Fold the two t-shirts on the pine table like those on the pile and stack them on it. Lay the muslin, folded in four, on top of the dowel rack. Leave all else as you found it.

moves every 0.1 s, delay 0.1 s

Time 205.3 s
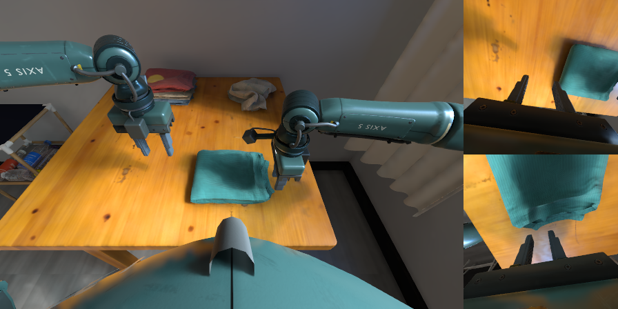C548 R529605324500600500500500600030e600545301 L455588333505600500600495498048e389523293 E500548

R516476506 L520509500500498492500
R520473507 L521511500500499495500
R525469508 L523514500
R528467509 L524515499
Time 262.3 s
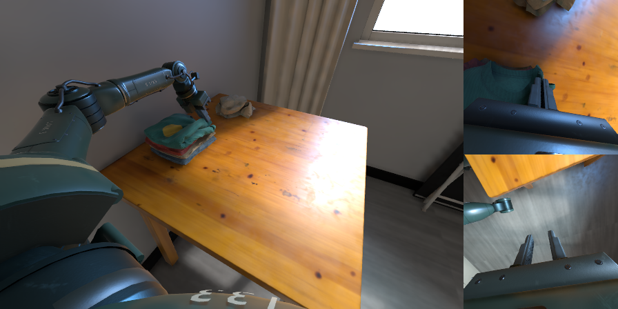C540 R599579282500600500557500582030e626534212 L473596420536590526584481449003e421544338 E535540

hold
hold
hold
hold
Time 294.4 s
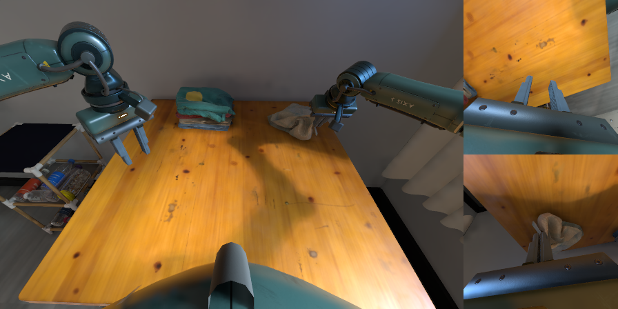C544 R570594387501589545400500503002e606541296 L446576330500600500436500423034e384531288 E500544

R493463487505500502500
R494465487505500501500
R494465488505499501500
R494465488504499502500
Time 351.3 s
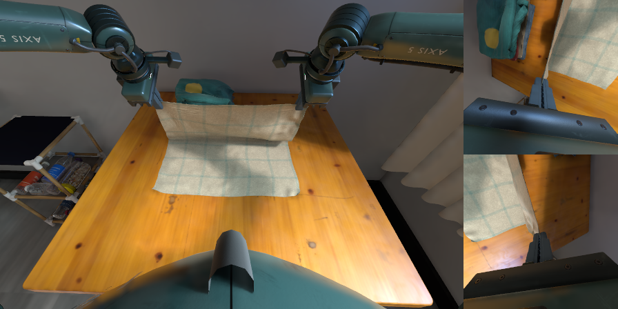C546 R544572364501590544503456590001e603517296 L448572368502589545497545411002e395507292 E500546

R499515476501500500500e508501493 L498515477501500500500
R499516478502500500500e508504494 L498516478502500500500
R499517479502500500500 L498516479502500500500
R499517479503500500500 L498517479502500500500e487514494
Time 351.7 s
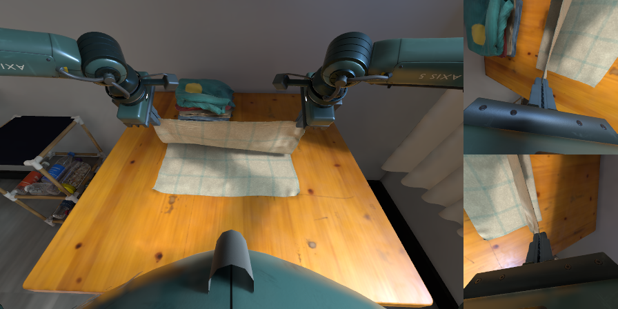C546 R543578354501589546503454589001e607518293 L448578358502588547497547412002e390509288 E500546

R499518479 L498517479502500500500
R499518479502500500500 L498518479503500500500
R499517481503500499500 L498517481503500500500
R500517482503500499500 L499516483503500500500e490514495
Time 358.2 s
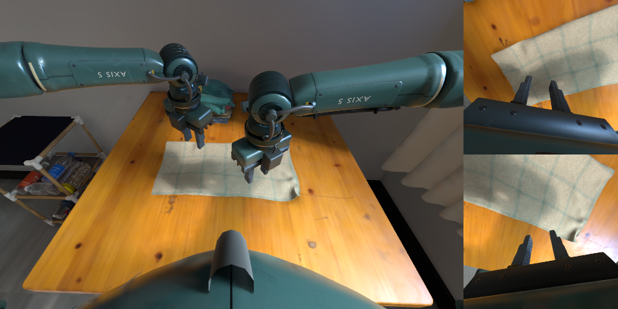C546 R512593324502600510587494549035e586525308 L474591353499599512583507445036e409525307 E500546

R478508503497518502500 L526510520496481499500
R478508503497518501500 L526510521497481499500
R478508503497519501500 L526511521497482499500
R479508503497519502500 L525511520496482498500
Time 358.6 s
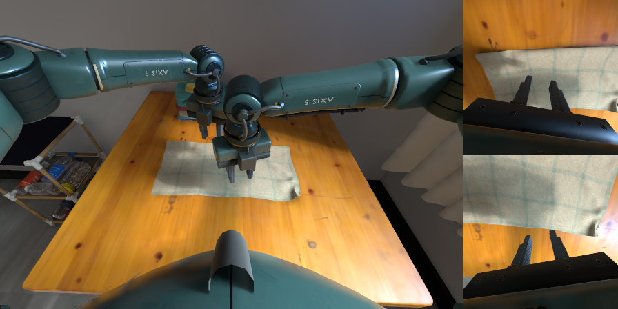C546 R503596325502600504597497524035e576528312 L485595362498600506595503470036e425529313 E500546

R479508503497518502500 L525510520496482498500
R480508502497517501500 L524510520497483499500
R487505501498511501500 L515506513498489500500
hold
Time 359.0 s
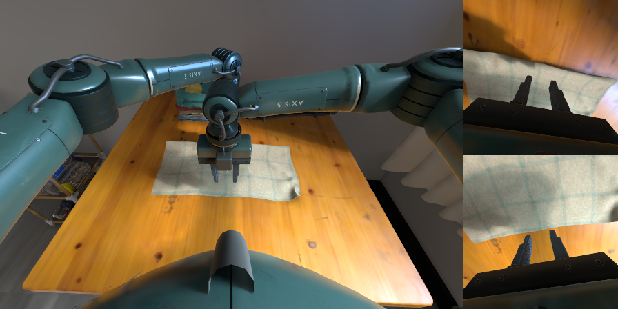C546 R494599326501600500600499498035e568531314 L495600370500600499600500495036e444535315 E500546

hold
hold
hold
hold
R500508501 L499509501
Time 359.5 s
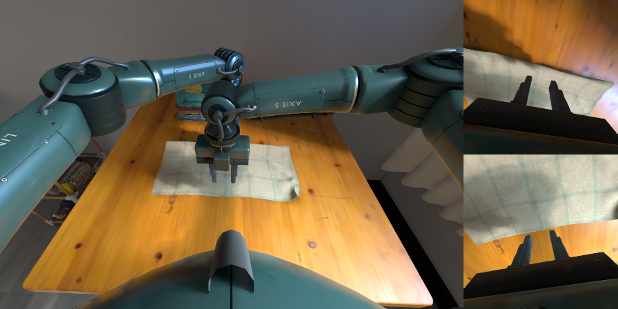C546 R494600326500600500600500497035e567531314 L496599371500600499600500497036e447536315 E500546

R501517502 L498518502
R501522501 L497523503
R501521501 L497520503
R501516501 L499516501
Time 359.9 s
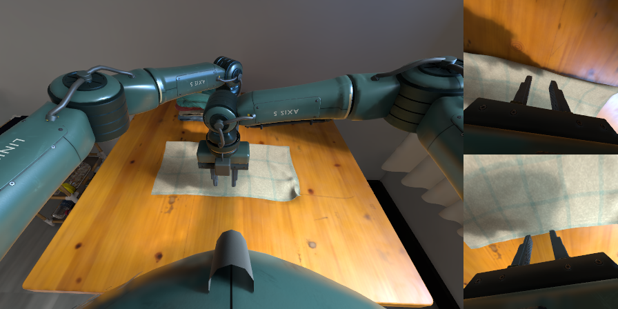C546 R494606327500600500600500497035e567535315 L495606372500600499600500497036e448539315 E500546

R501512501 L500512501
R500509500 L500510500
R500509500 L500508500
R500509500 L500508500
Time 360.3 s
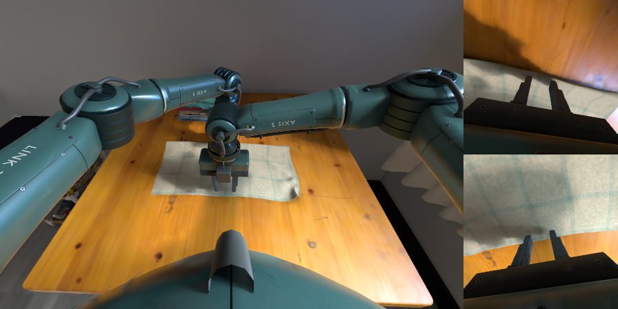C546 R495611327500600500600500497035e566538315 L494612372500600499600500496036e449543314 E500546

R500508500 L500508500
R500505500 L500505500
hold
hold
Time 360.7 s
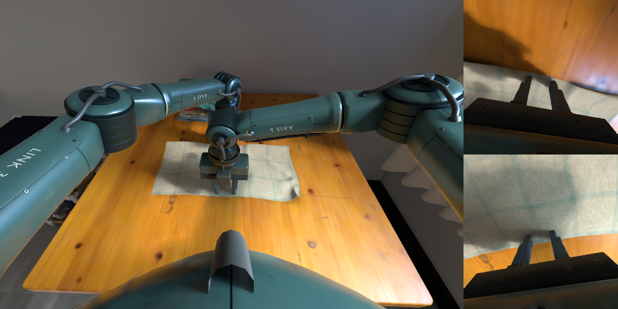C546 R495614327500600500600500497035e566539315 L494614372500600500600500496036e449544314 E500546

R500502500500500500494 L500504500500500500494
hold
L499504500500500500494
R500502500500500500494
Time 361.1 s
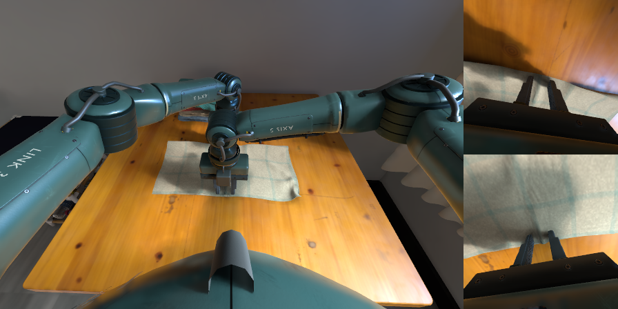C545 R495614327500600500600500497029e566539315 L495614373500600500600500496030e449544315 E500546

L499504500499500500494
R500502500500500500494
L500504499500500500494
R500502500500500500494
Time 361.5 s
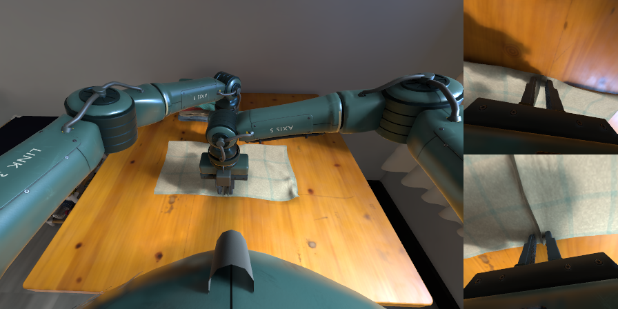C545 R495614327500600500600500497018e566539315 L494614373500600500600500497020e449544315 E500546

L500504500499500500495
R500502500499500500496
L500504499500500500497
R500502500500500500497
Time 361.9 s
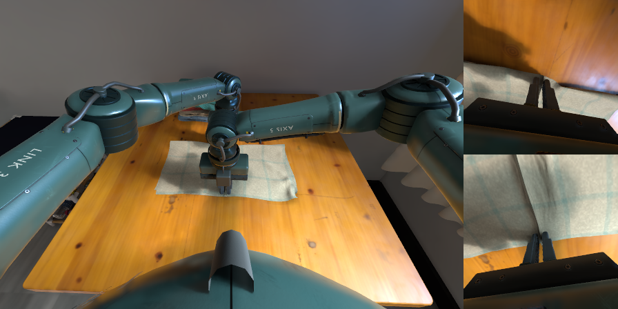C545 R494614327500600500600500497007e566539315 L494614373500600500600500497009e449544315 E500546

L500504499499500500497
R501501500500500500497
hold
R500502500
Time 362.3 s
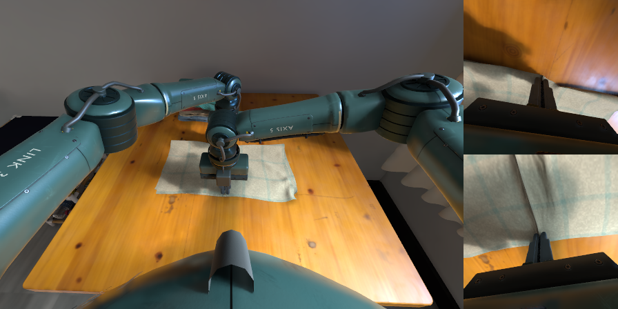C546 R495614327500600500600500497001e566539315 L494614373500600500600500497003e449544314 E500546

R500502500500500500504e500498500
Re500498500 L500504499500500499504
hold
hold
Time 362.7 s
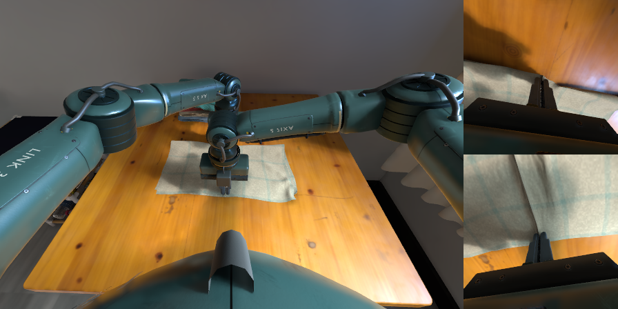C546 R495615327500600501600500497002e566539315 L494614373500600500600500497004e449544315 E500546

hold
hold
R500494500 L500496500
R500486500 L500488500
R500481500 L500482500
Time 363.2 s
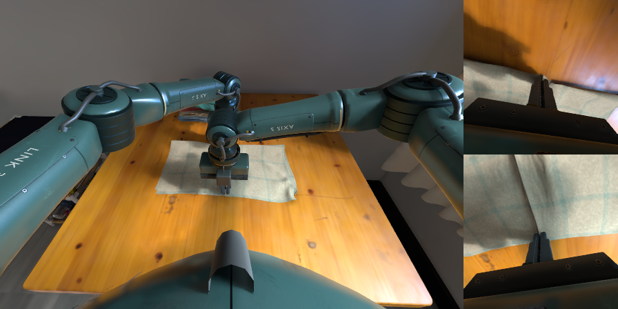C546 R495613327500600500600500497002e566539315 L494613372500600500600500497003e448544314 E500546

R500481499 L501481499
R500481500 L500481500500500500504
R500482500 L500481500
R500482500 L499481500
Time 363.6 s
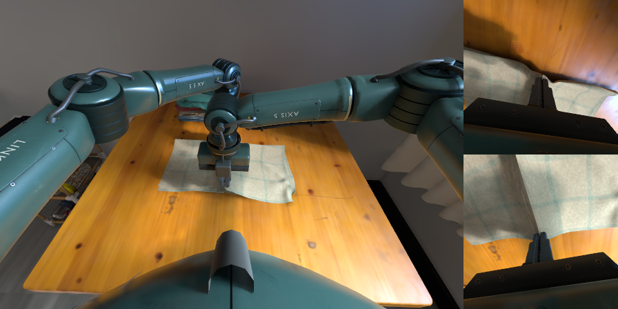C546 R495605327500600500600500497002e567534315 L494605372501600500600499497002e447539315 E500546

R500483500 L500483500
R500489500 L500490501
hold
L500500500
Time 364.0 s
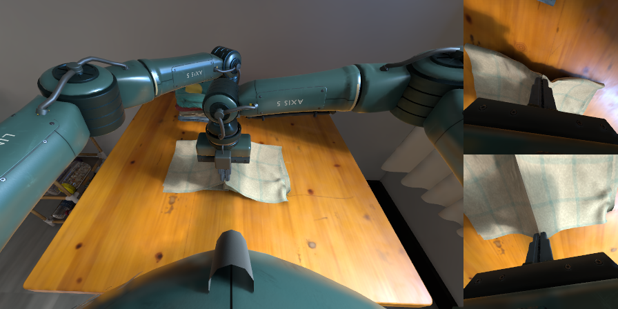C546 R495599327500600500600500497002e568531314 L494599372500600500600500497002e446536315 E500546

hold
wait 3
R500501499
hold
hold
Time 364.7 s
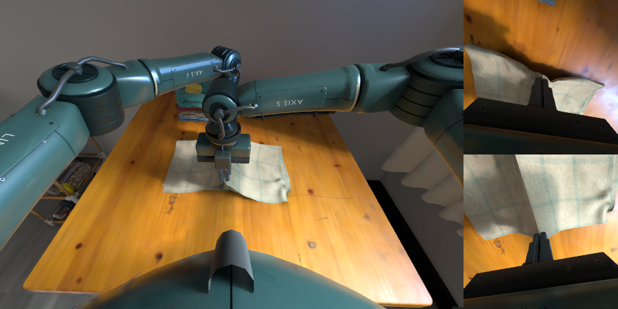C546 R495599327500600500600500497002e567531314 L494599372501600500600499497002e446536315 E500546

R500500500
hold
R500503500 L500504500
R500510500 L500510500
R500515500 L500515500
R500516500 L500516500
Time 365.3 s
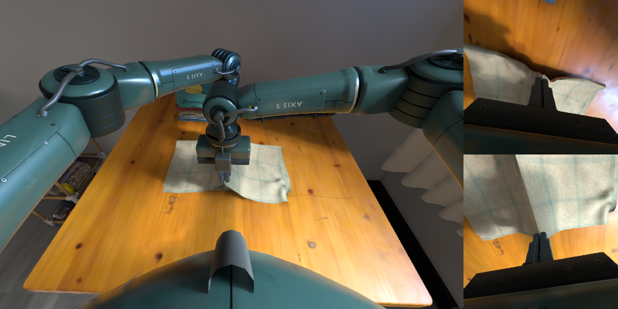C546 R495601327500600500600500497002e567532314 L494601372501600500600499497002e446537315 E500546

R500515500 L500515500
R500515500 L500514500
R500513500 L500512501
R500510500 L500510500
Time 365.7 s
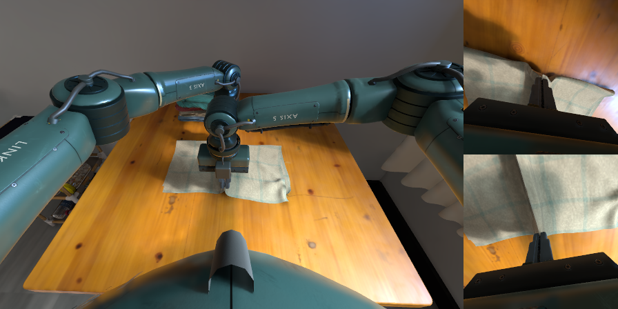C546 R494608327500600500600500497002e567536315 L494607372501600500600499497002e447540315 E500546

R500509500 L500509500
R500509500 L500508500
R500509500 L500507500
R500508500 L500507500
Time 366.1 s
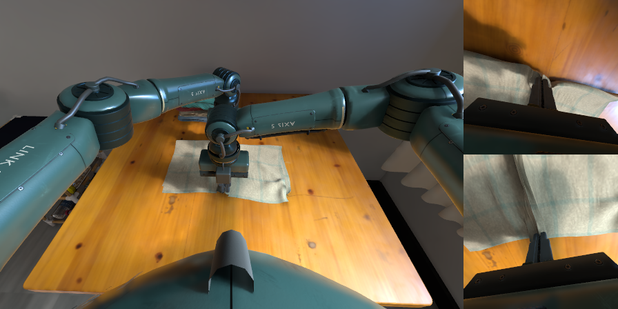C546 R495612327500600500600500497002e566538315 L494611372500600500600500497002e448543314 E500546

R500507500 L500507500
hold
hold
hold
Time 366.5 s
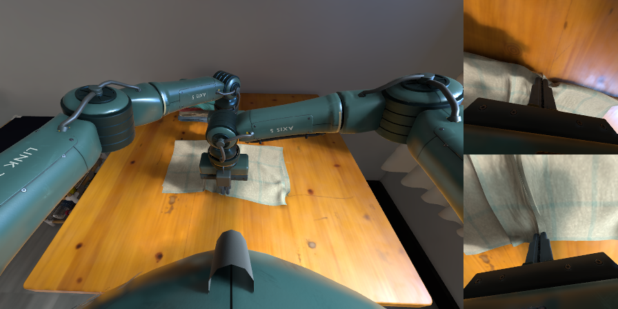C546 R494614327500600501600500497002e566539315 L494613372500600500600500497002e448544315 E500546

R500501499499500500538
hold
hold
hold
hold
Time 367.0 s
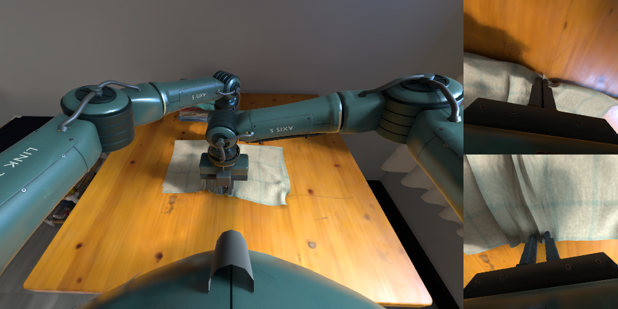C546 R494614327500600500600500497020e566540315 L494613372500600500600500497002e448544315 E500546

hold
hold
hold
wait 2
R500494500
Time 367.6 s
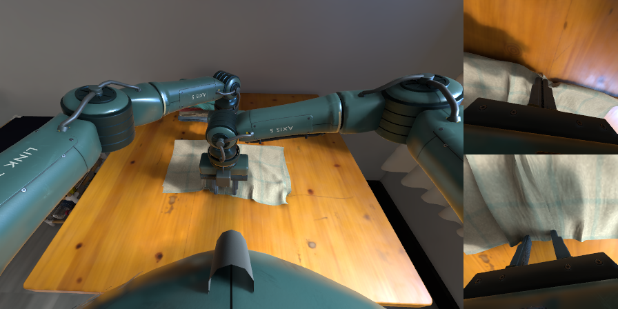C546 R494614327500600500600500497039e566540315 L494613372500600500600500497002e448544315 E500546

R500487500500499500500
R500485500500496500500
R500488499500492500500
R500492499500487500500e499493500
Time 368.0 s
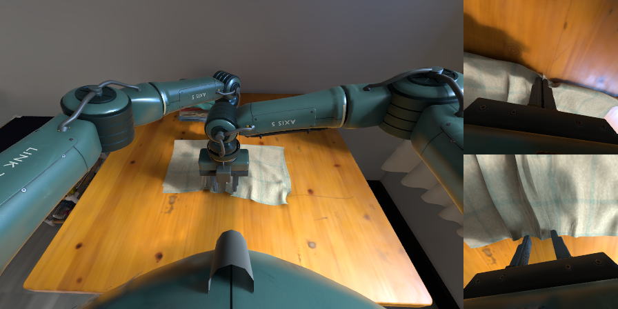C546 R494610327500600500600500501040e566537315 L494613372500600500600500497002e448544315 E500546

R500495499500484500500e499494500
R500496499500482500500
R500495499500482500500
R500495499500482500500
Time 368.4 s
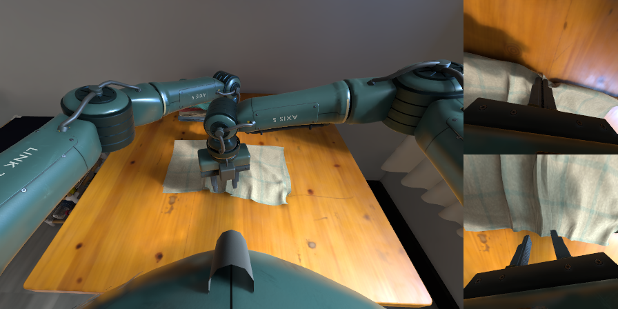C546 R494607326500600500597500525040e566535315 L494613372500600500600500497002e448544315 E500546

R500496498500482500500
R500496498500482500500
R500496499500482500500
R500497499500482500500
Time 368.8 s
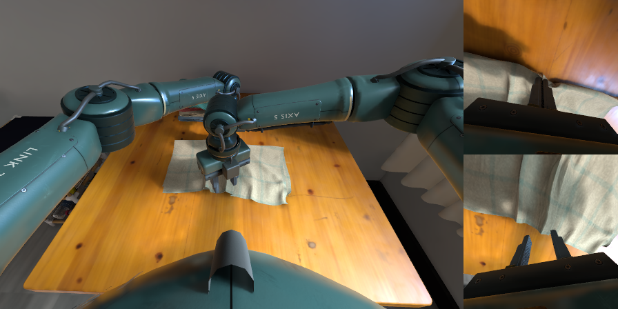C546 R494605325500600500586500550040e567534315 L494613372500600500600500497002e448544315 E500546

R500498499500482500500
R500499500500482500500
R500500500500482500500
R500500500500482500500
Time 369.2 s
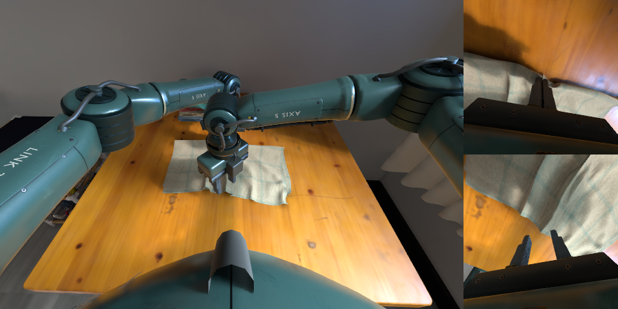C546 R494604325500600500569500572040e567534315 L494613372500600500600500497002e448544315 E500546

R500500500500483500500
R500501500500483500500
R500501500500482500500
R500501500500482500500
